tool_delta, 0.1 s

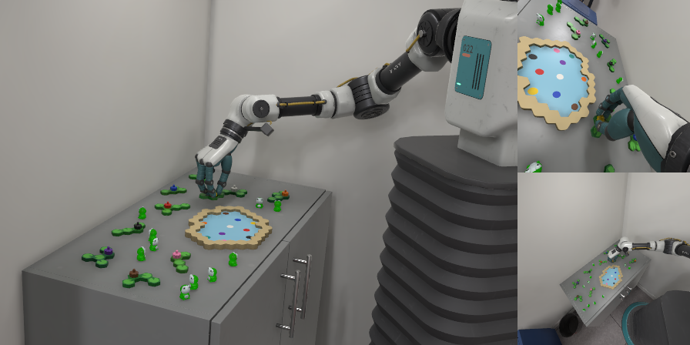R -70 560 1569, 0 100 1, -74 1 -67, 9, tips 16 34 124, 24 57 125, 6 59 125, -10 42 56, -22 41 51. Base. Camera 607, 2 31 95, 100 -7 0

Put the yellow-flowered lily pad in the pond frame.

R529504500500500464491t501509497i499496499m500495498r500500500l501499500 B500500500
